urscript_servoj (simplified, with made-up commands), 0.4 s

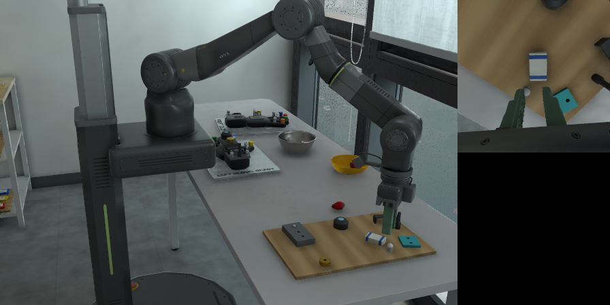R joints 47 74 49 0 58 1, 477 -539 67, 0 0 -100, 74 67 0, 24. Torso joints 525. Base. Camera -165 -1411 637, 26 90 -35, 96 -28 0
servoj([0.8148, 1.2832, 0.8478, -0.0004, 1.0127, 0.0176])
rq_move(200)
set_torso([0.525])
set_base([0.000, 0.000, 0.0000])

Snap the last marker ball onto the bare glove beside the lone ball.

servoj([0.8361, 1.3252, 0.7798, -0.0040, 1.0335, -0.0011])
